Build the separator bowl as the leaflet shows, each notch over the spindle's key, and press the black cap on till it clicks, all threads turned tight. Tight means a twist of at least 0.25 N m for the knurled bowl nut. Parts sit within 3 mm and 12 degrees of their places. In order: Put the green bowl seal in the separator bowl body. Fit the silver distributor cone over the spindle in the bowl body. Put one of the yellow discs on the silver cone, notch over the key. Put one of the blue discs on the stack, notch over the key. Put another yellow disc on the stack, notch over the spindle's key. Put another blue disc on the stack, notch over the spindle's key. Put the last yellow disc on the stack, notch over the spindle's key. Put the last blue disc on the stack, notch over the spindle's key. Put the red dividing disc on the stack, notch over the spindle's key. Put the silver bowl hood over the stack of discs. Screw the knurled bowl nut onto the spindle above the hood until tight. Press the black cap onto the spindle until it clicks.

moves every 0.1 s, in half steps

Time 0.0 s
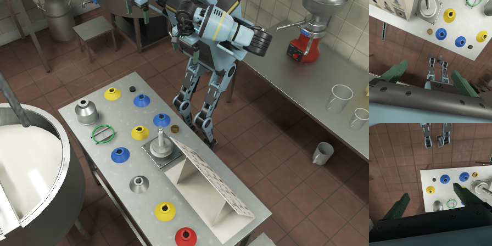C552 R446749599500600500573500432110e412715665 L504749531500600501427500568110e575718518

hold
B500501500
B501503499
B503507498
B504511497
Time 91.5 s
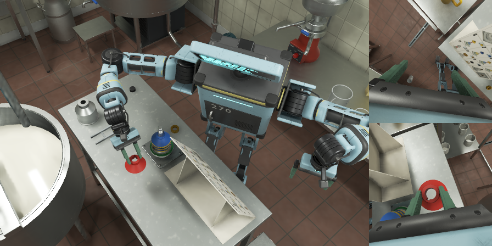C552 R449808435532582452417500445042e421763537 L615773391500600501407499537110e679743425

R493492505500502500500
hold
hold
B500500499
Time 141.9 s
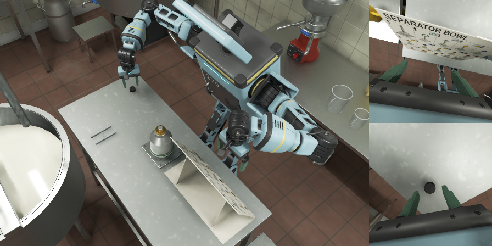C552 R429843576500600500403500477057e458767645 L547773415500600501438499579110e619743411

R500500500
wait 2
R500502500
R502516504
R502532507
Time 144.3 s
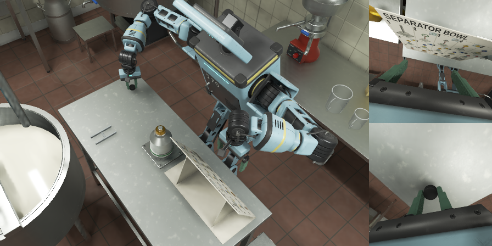C552 R430846576500600500403500478033e458768644 L547773415500600501438500579110e619743411

R530430435
R538432416
R543434407
R542436404
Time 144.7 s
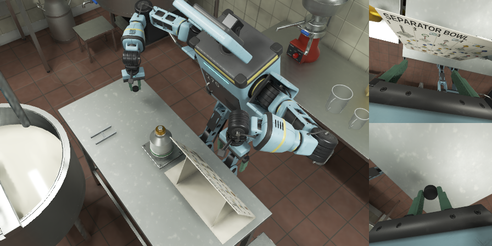C552 R438831557500600500403500478033e450764635 L547773415500600501438500579110e619743411

R542436404e454458415
R544436405e460452410
R544436405e468452403
R542434404
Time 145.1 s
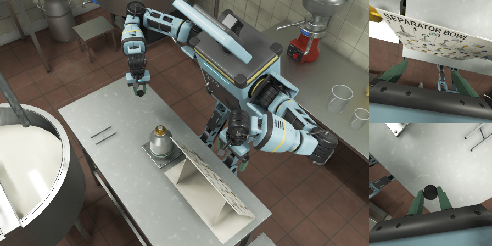C552 R448816536500600500403500478033e441754615 L547773415500600501438500579110e619743411

R541438406501500498500
R544438405
R544436405e500450400
R544440403
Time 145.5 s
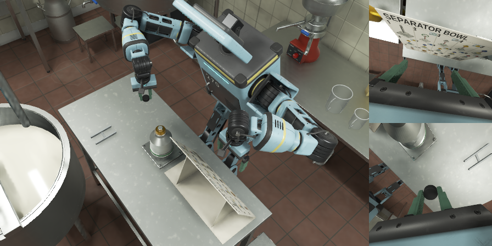C552 R457802515500600500403500478033e439744592 L547773415500600501438500579110e619743411

R543446400
R546458397
R547468392
R551484390e536486387
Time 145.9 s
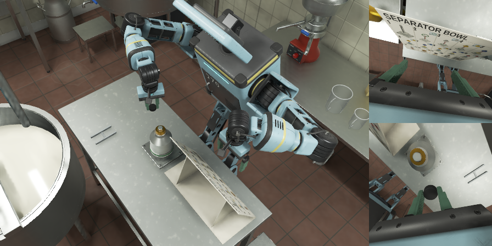C552 R467794492500600501403501478033e443738568 L547773415500600501438500579110e619743411

R547496395e541490396
R538508416
R525518441
R512516471
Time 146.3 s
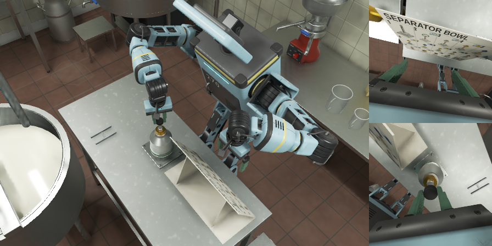C552 R475796475500600501403501478033e451738549 L547774415500600501438500579110e619743411

hold
hold
R499500502
hold
hold
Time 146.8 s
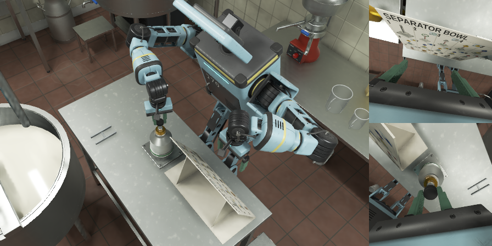C552 R475796475500600500403500478033e451738548 L547773415500600501438500579110e619743411

R498516499
R498530499
R500534500
R500528500
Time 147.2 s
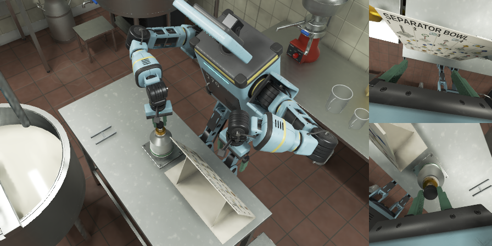C552 R475801475500600500403500478033e451740548 L547774415500600501438500579110e619743411

R500522500
R500518500
R500512500
hold
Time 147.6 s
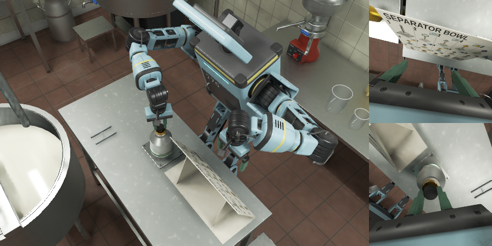C552 R475805475500600500403500478033e450742547 L547773415500600501438499579110e619743411

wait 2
R498502499
R498508499
R500510500
R500514500
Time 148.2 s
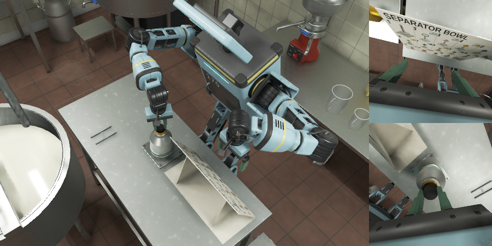C552 R475805475500600500403500478033e450743547 L547773415500600501438500579110e619743412

R499518502
R499522502
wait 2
R500512500
R500502500503500500513
hold
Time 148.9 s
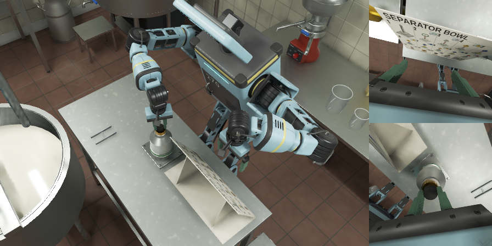C552 R475806475500600500403500478038e450743547 L547774415500600501438500579110e619743411

R500500500
hold
R500494500
R500482500
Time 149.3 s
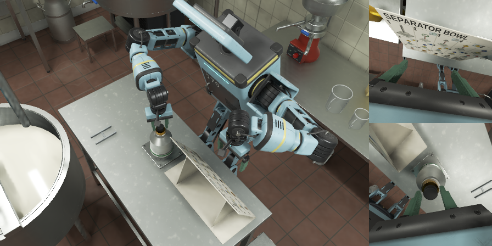C552 R475805475500600500403500478046e450743547 L547773415500600501438499579110e619743411

R500470500
R498476499
R500492500
hold
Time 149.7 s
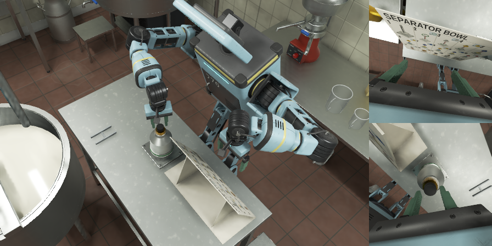C552 R475801475500600500403500478046e451741548 L547773415500600501438500579110e619743411

R500502500502500501460
R500500500502500501460
R500500500500500500460
R500500500498500499471
